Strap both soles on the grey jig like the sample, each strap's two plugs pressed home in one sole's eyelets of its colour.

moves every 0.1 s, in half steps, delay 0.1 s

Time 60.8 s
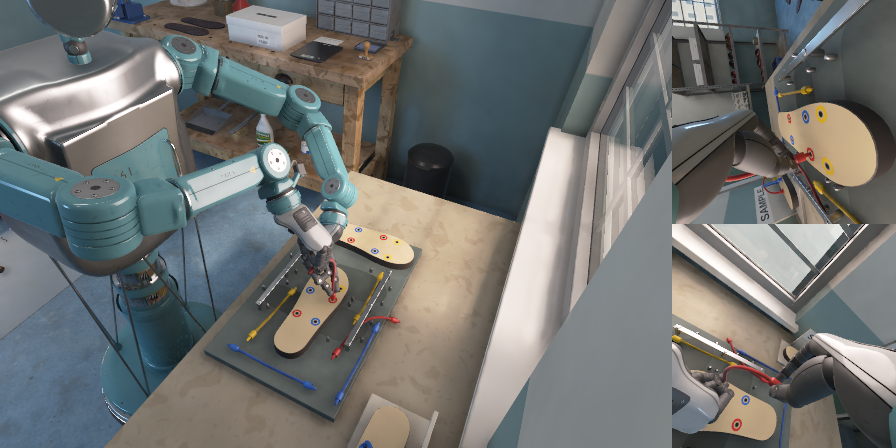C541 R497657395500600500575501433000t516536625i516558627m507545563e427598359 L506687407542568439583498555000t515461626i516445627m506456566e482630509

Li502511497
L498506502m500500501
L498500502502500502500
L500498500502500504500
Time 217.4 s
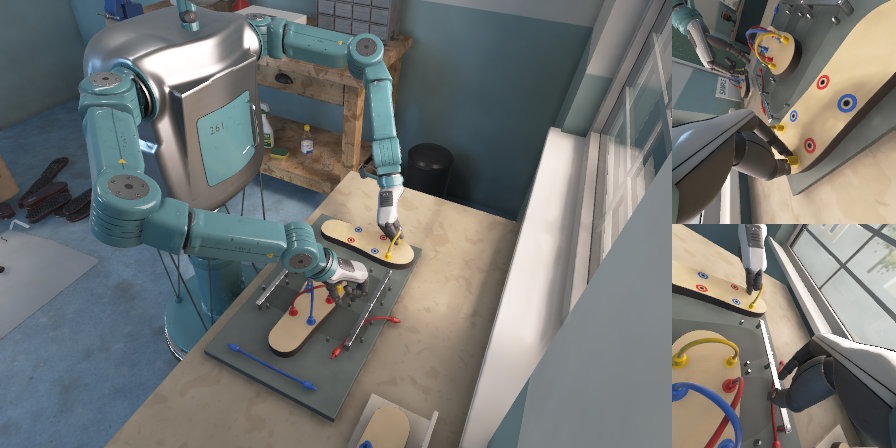C541 R514682396500600500595500530009t515530625i515564625m507543574e426608376 L548692456541591497528491596000t505459623i516442627m507456569e525606538

Lt511485496i503521493m500500498
hold
Lt512483495i504523492m500500498
L498522512
L499514508t512481494i504525491m500499498
L499510504t512480493i504526490
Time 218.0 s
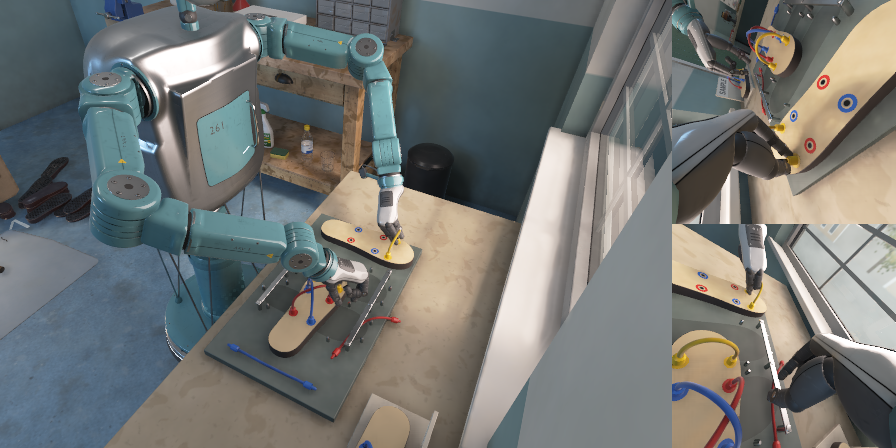C541 R514682395500600500595500530009t515530625i515564625m507543574e426608376 L548692456541591497528491596000t505459624i517442627m507456565e525606539

L498506502
L498504502
Lt511478493i505525490m500500498
hold
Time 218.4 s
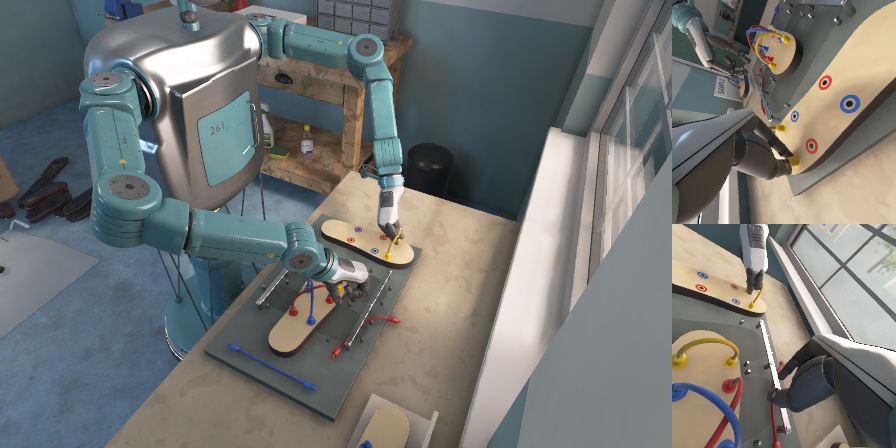C541 R514682396500600500595500530009t515530625i515564625m507543574e426608376 L548692456540591498528489595000t506460624i516444627m507455564e525606538

hold
L500500500500500500500
hold
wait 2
R496500488500514500500 L499504504
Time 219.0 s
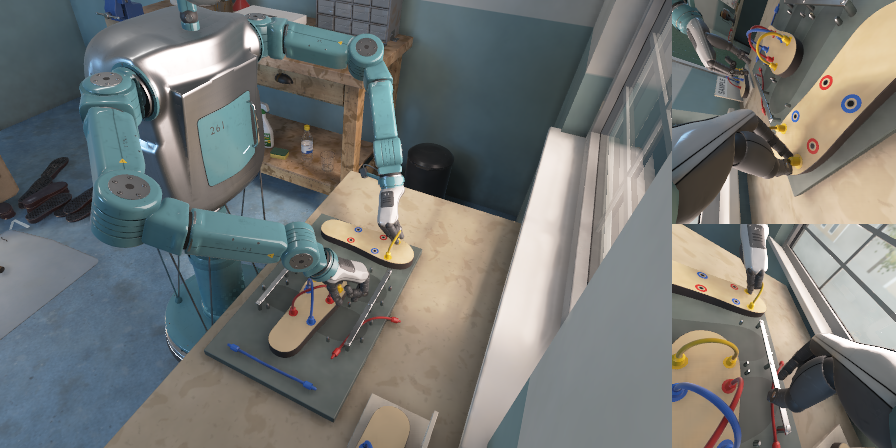C541 R514682396500600500595500530009t515530625i515564625m507543574e426608376 L548692455541591498528490595000t506460624i516444627m507455563e525606538

R493500475500530500500t500497499i500503500 Lt510482494i504520493m500500502
R489500461500546500500 L495496505t509495498i501507497m500501506
R488500455500556500500 L489484505502500502500t508508499i497496498m500502508
R488498451502560500500t500499500 L483458510502504504500t505513501i493487500m499500506
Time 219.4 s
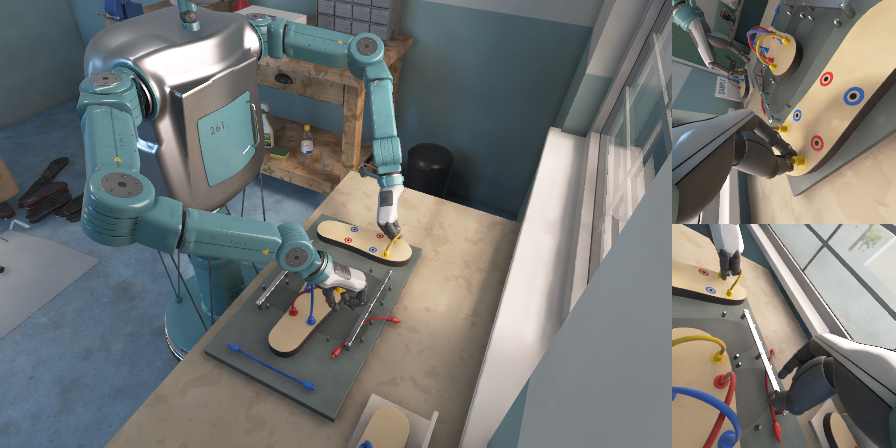C541 R512682388500600500600500501012t515527624i515566625m507543574e423606374 L547691456540592498528489595000t512459624i518448626m507457568e525604539

R488498451502560500500 L480438519503510508500t504513501i497486499m499500507
R486500453500558500500 L489434544502520512500t501507500i498492499m500499506e509484567
R489500459500554500500 L501440568502532516500t500502500i499498500m500500503e506510590
R491508465500546500500 L507444588500542512500e499516603
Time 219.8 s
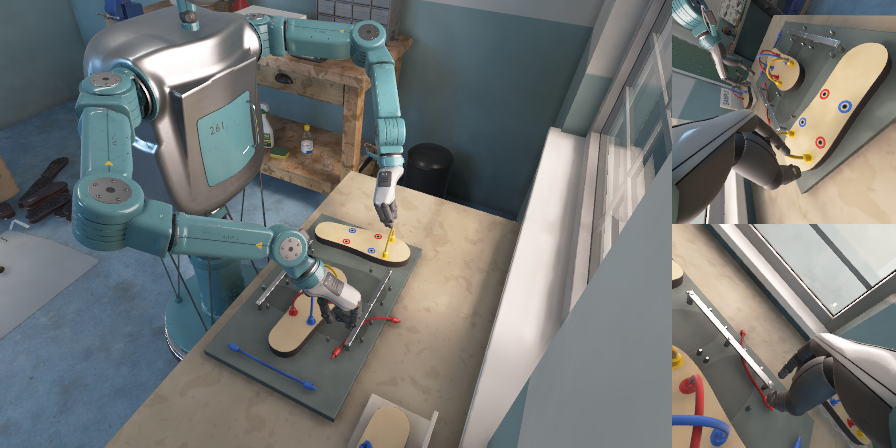C541 R510682379500600501592500461013t515527624i515567625m507543574e420608374 L545678465533594495541490591010t515471624i515435625m506456575e527601551

R494522469500540500500 L506440596493548505500e492510608
R495530478500526500500 L506448590483540490500t500499500
R497528492500512500500 L503462574472526473500
R500518498 L501478552472512469500
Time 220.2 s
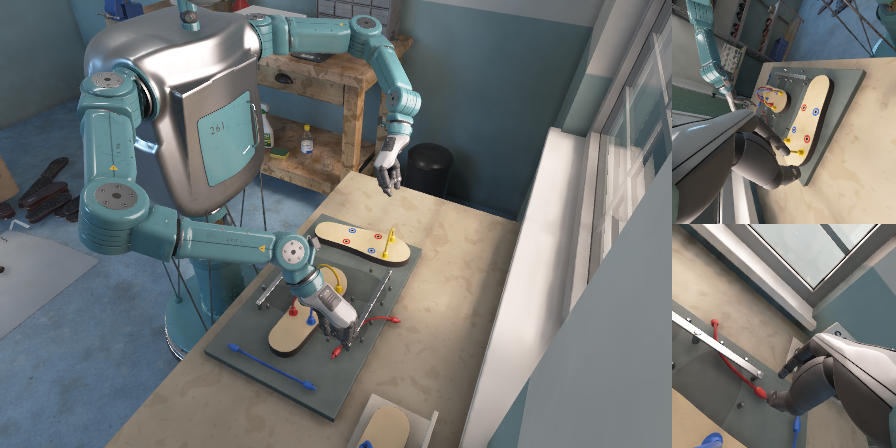C541 R509687374500600501582500443013t515527624i515567625m507543574e421611374 L546667482536590476564495577009t515470624i515436626m506456575e523602575

L498488531479506477500
L500494512488502485500
L501498504495500495500
hold
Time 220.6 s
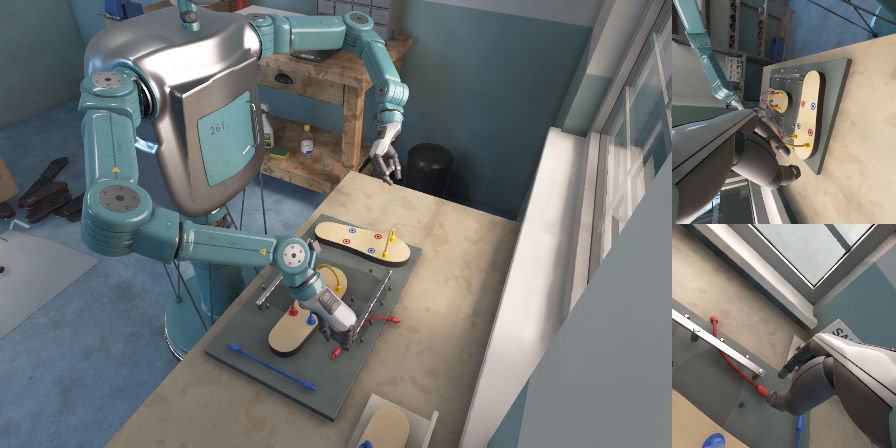C541 R509688374500600501582500443013t515527624i515567625m507543574e421612375 L546665485546582465565495576009t515470624i515436626m506456575e520603583

hold
L500502500
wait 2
R500512500
R502530500
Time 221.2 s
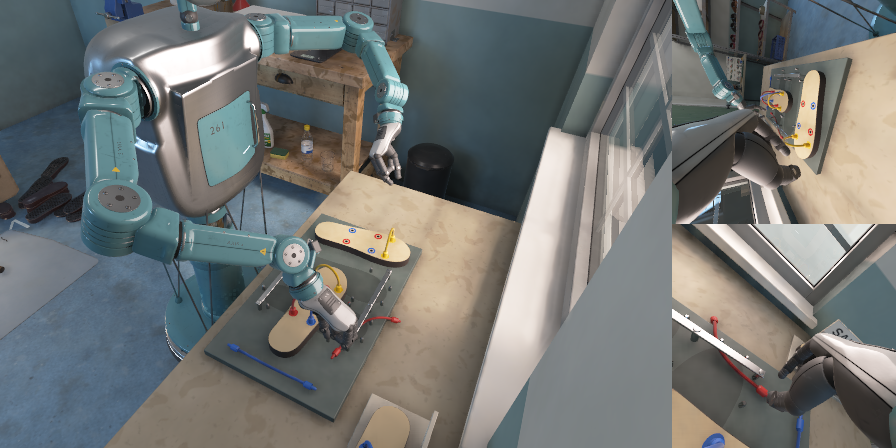C541 R509688374500600501582500443013t515527624i515567625m507543574e422612375 L546665485546582466565496576009t515470624i515436626m506456575e520603583

R502544502e513516508
R502546502
R500534500
R500522500
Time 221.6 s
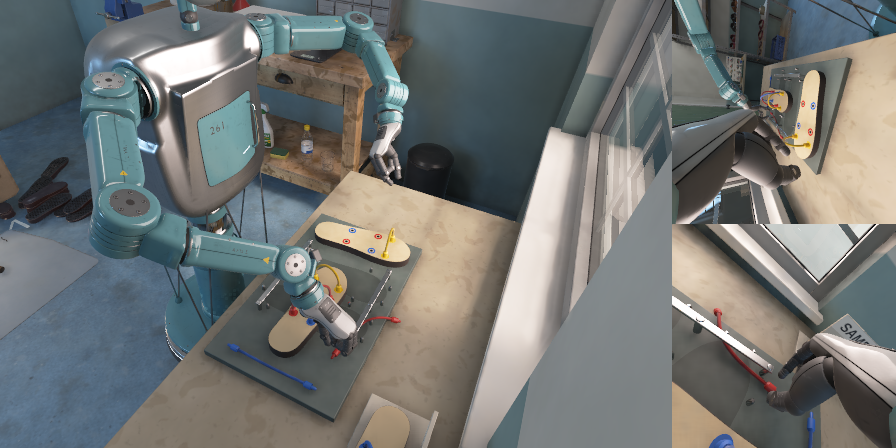C541 R509695374500600501582500443013t515527624i515567625m507543574e424615376 L546665485546582466565496576009t515470624i515436626m506456575e520603583

R500512500
hold
hold
hold
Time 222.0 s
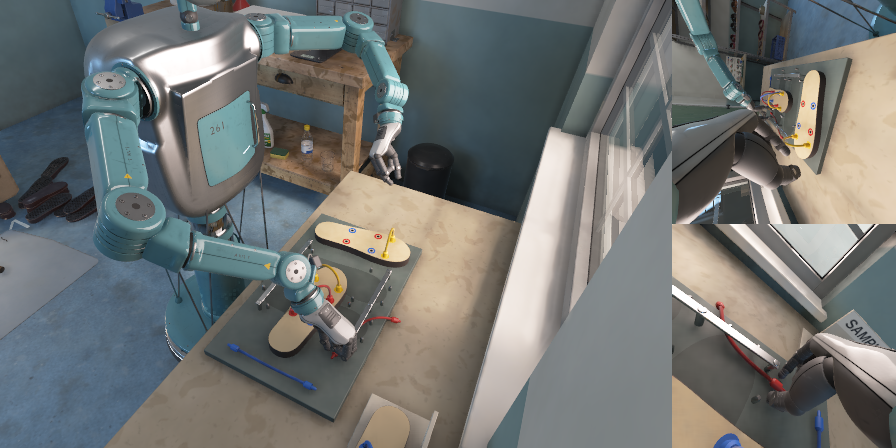C541 R509699374500600501582500443013t515527624i515567625m507543574e424617377 L546665485546582466565496576009t515470624i515436626m506456575e520603583

R500502500t500504500i500496500
hold
Rt500504500i500495500
Rt500504500i501494500
R498504500i501494500
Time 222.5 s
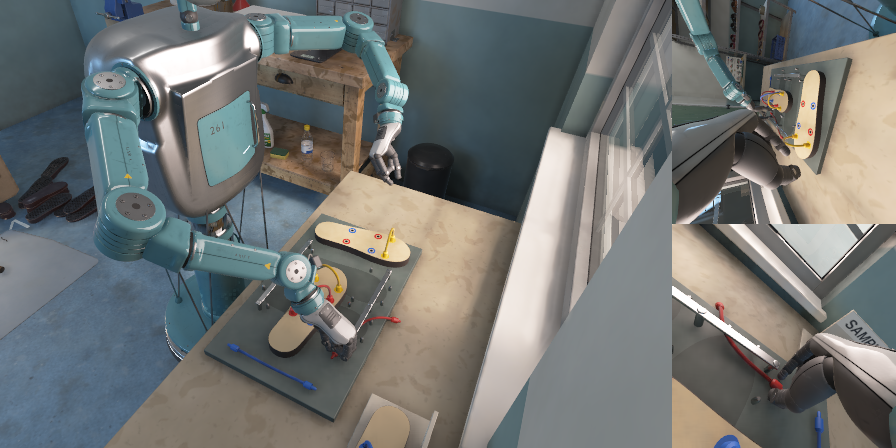C541 R509699374501600501582500443007t515532624i515564626m507543574e424617377 L546665485546582466565496576009t515470624i515436626m506456575e520603583

Rt500503500i501493499
Rt500503500i501492499
Rt500503500i501492499
Rt500501500i501494499
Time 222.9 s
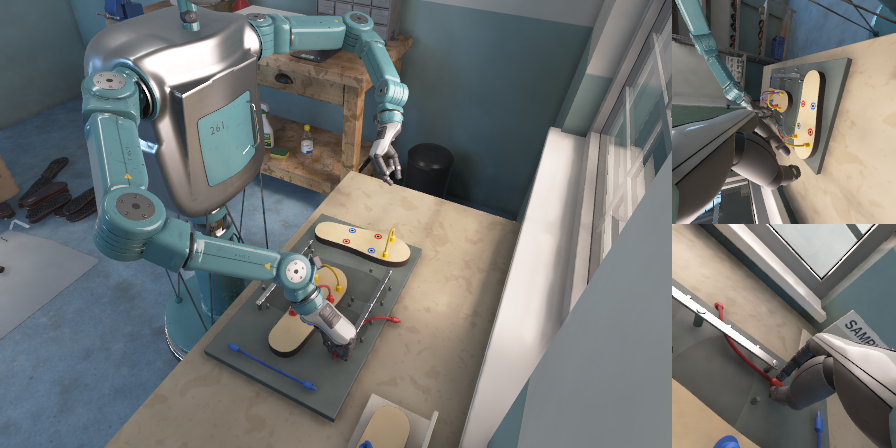C541 R509698374501600500582500443002t515534624i516560626m507543574e424617377 L546665485546582466565496576009t515470624i515436626m506456575e520604583

Rt500503499i501494498
Rt500507498i501491497m500500497
hold
Rt500508498i501491497m500500497
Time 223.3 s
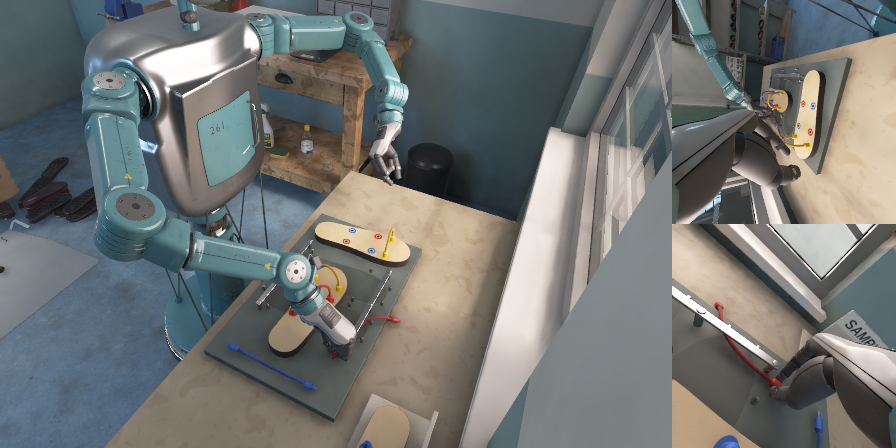C541 R509699374501600501582500443001t515535624i516558626m507543572e424617377 L546665485546582466565496576009t515470624i515436626m506456575e520604583

Rt501508498m500500497
Rm500500497
Rm500500497
hold
Rm500500497
R496502501
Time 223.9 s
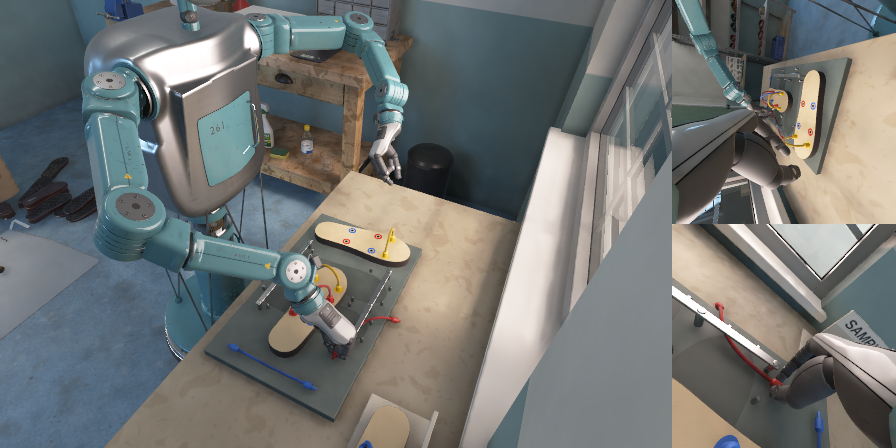C541 R509699374501600501582500443000t515535624i516558626m507544567e424617377 L546665485546582466565496576009t515470624i515436626m506456575e520603583

R490500499m500500497
R479494497
R466488486m500501498
R455482476
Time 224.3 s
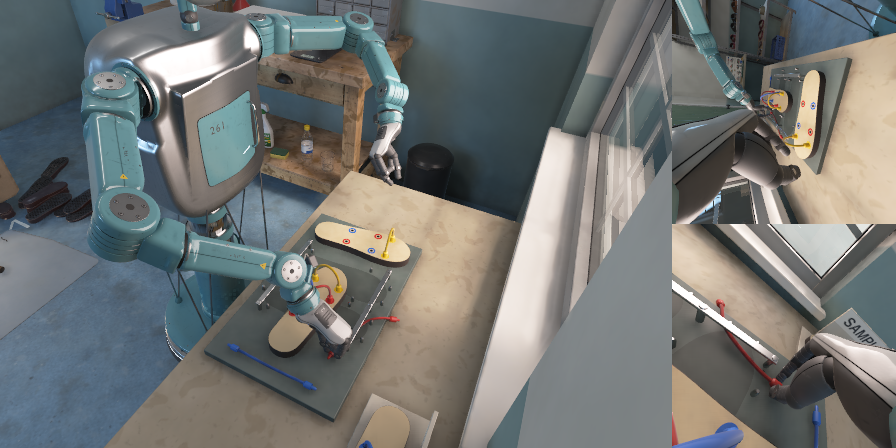C541 R506698374500600501583500444001t515535624i516558626m507544565e422616376 L546665485546582466565496576009t515470624i515436626m506456575e520604583

R446482469
R445482463
R446482459
R448480458e450476488
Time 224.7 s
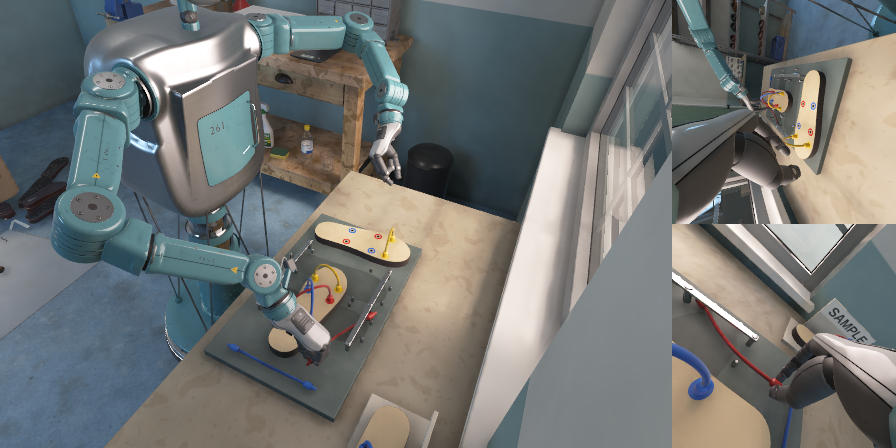C541 R494694365501600501582500443001t515535624i516558626m507545564e408612371 L546665485546582466565496576009t515470624i515436626m506456575e520604583

R450476456e450472490
R456468455
R465458462
R476448467
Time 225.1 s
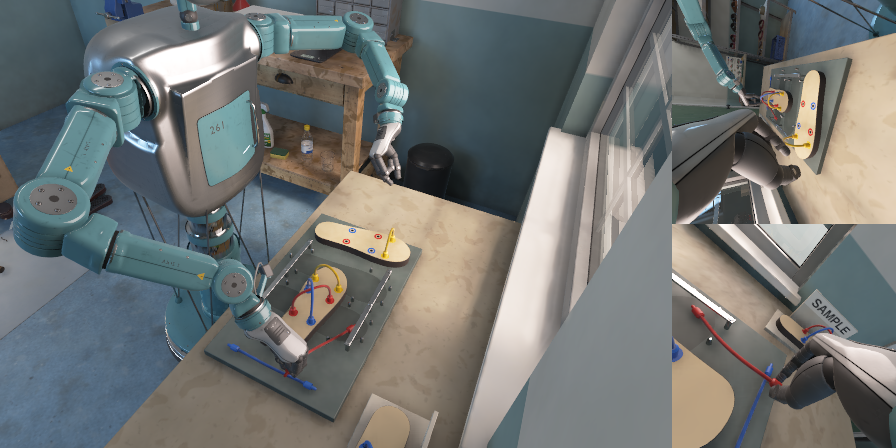C541 R485687357501600501582500443001t515535624i516558626m507545564e398607370 L546665485546582466565496576009t515470624i515436626m506456575e520603583

R487444474
R492444481
R496446488
R499446494
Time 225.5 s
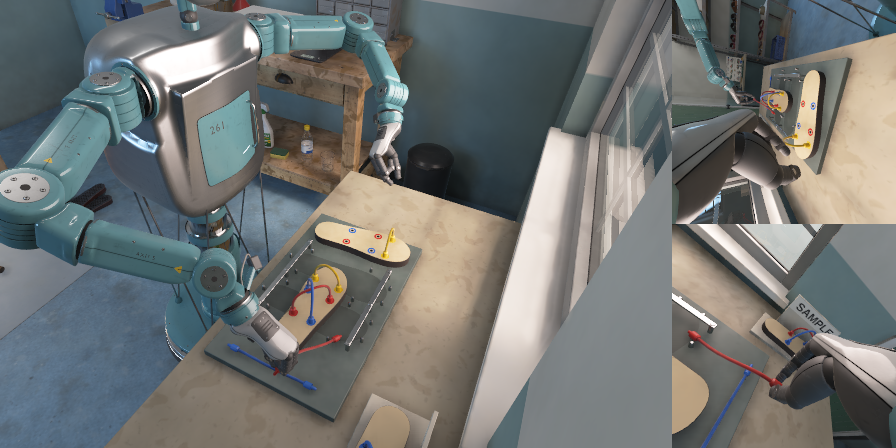C541 R483675352501600501582500443001t515535624i516558626m507545564e393603369 L546665485546582466565496576009t515470624i515436626m506456575e520603583

R500428500
R500412502
R500414502
R503430506
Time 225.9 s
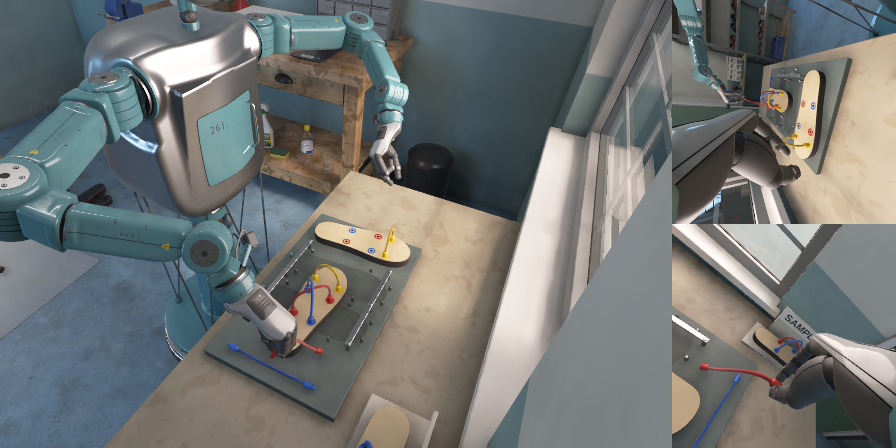C541 R483659352501600501582500443001t515535624i516558626m507545564e390599369 L546665485546582466565496576009t515470624i515436626m506456575e520603583

R505444509e502480500
R510450515
R513434523
R516414530500502500500
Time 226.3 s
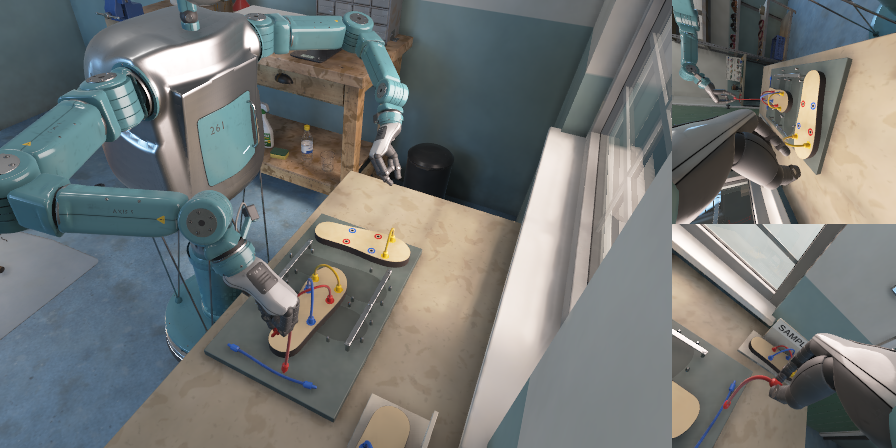C541 R484647355501600501582500443001t515535624i516558626m507545564e391595369 L546665485546582466565496576009t515470624i515436626m506456575e520603583

R522406544
R527412553500502502500
R521444538500502502500
hold
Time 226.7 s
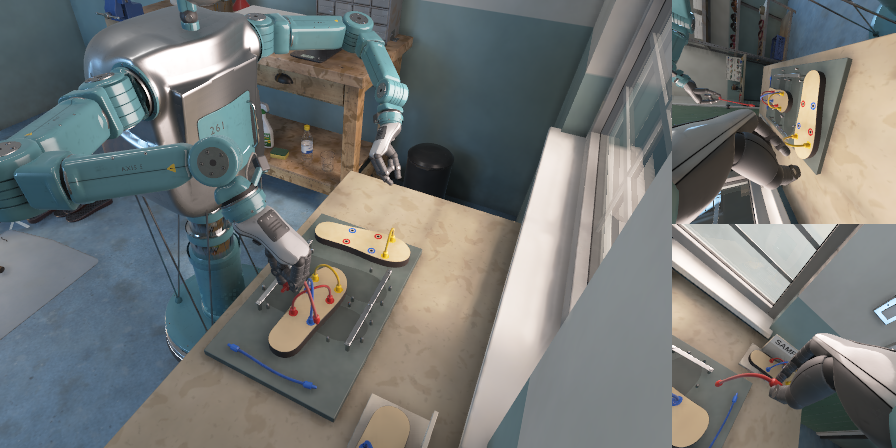C541 R489631364500600500582500442001t515535624i516558626m507545564e395591369 L546665485546582466565496576009t515470624i515436626m506456575e520603583

R500500500
hold
hold
R516488530e518486502
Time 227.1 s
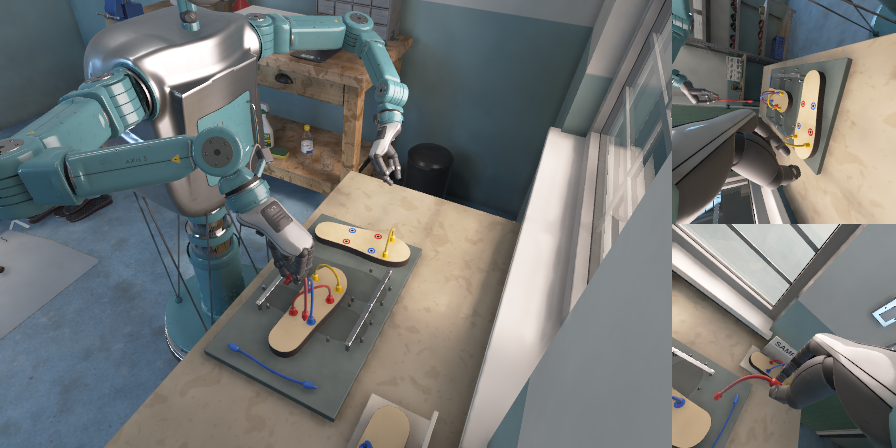C541 R489630364500600501581501442001t515535624i516558626m507545564e396590370 L546665485546582466565496576009t515470624i515436626m506456575e520603583

R532480560500502500500e541476503
R543482583500504498500e557478505
R546496589500504500500e566482510
R548498593e572480515
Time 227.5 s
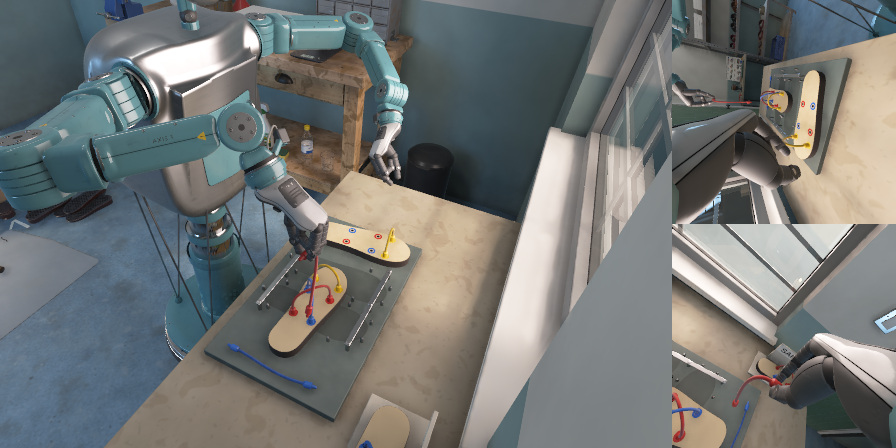C541 R497627380500600501580500440001t515535624i516558626m507545564e407586371 L546666486546582466565496576009t515470624i515436626m506456575e520604583

R548498595500502500500e579480520
R549500597500504500500e584484526
R548500595e583482532
R548502595500502500500e583484538
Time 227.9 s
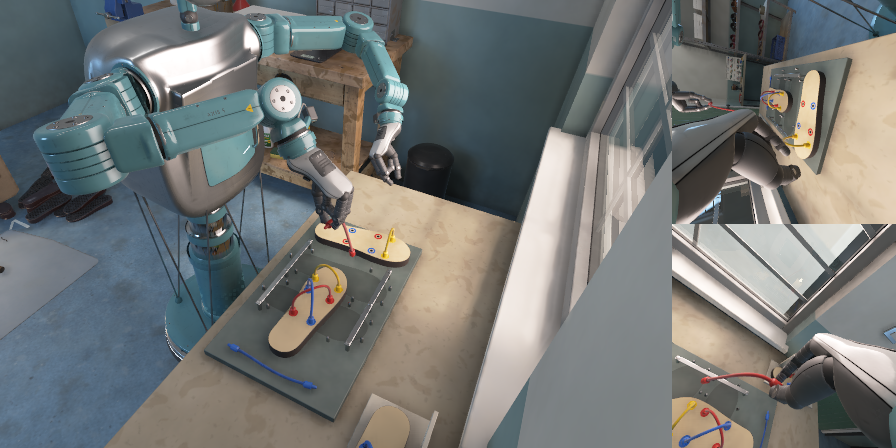C541 R505627397500600500579500439001t515535624i516558626m507545564e419583374 L546665485546582466565496576009t515470624i515436626m506456575e520604583

R548500595500502500500e584484546
R548500595500504500500e583486552
R548500595e582490558
R548500595500502498500e579492564
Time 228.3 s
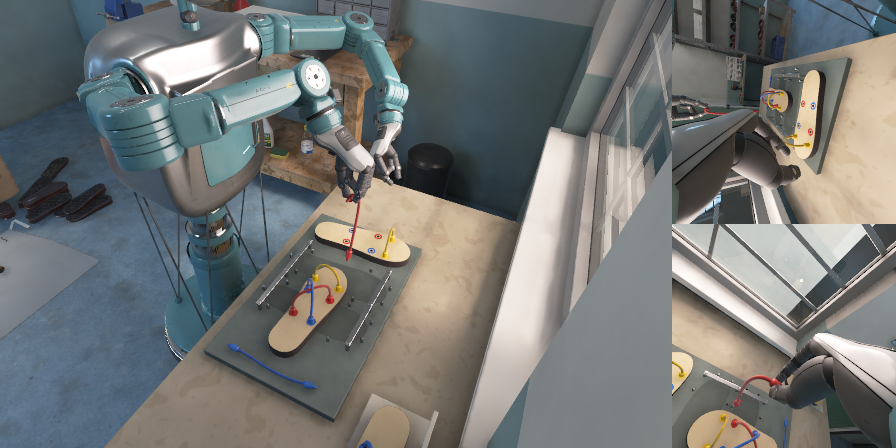C541 R517627419500600500577500437001t515535624i516558626m507545564e441579387 L546665485546582466565496576009t515470624i515436626m506456575e520603583

R548500595500502498500e573492569
R546500591500504500500e566492572
R543504585 L498500498498502500500
R537522572500502500500 L491504489496506499500
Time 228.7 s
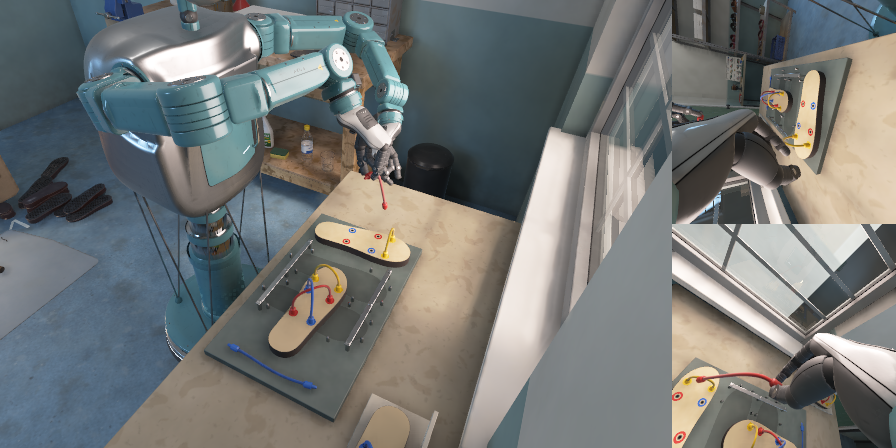C541 R525627436500600500576500435001t515535624i516558626m507545564e452578398 L546665485546582466565496576009t515470624i515436626m506456575e520603583

R529544557500502498500 L479508475494514497500
R522570544502502498500 L462516453489526493500
R519584536502502498500 L452522438485534492500e511536462
R513574525500502500500e521534525 L456528437485532494500e509542459
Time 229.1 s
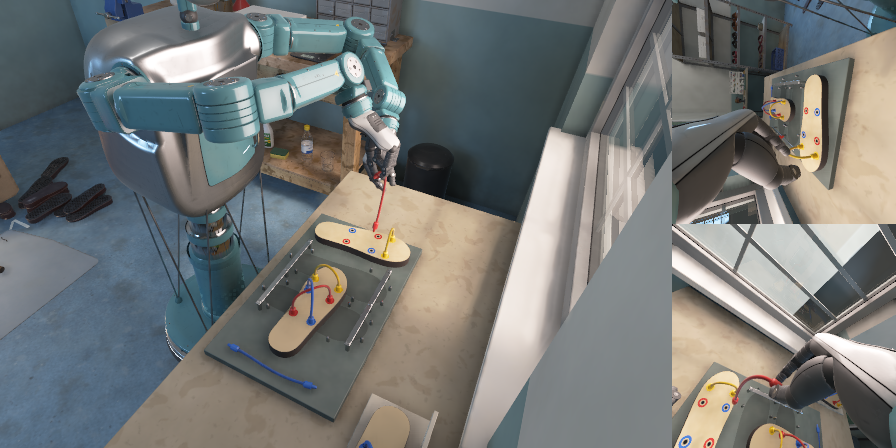C541 R531640449500600500575500434001t515535624i516558626m507545564e463585411 L539668476542577452576498564009t515470624i515436626m506456575e521609579

R508550513 L469530444487526496500e507542457
R502522504 L487524461492516497500
R500508502 L499518478
L505510491
